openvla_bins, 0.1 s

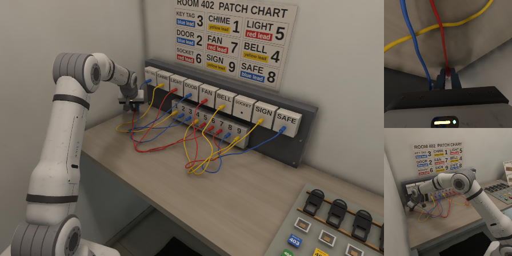R -275 -94 1214, -5 46 89, -100 2 -7, 13. Camera 608, 2 -85 -53

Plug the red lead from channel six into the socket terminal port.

129 119 111 128 128 128 0
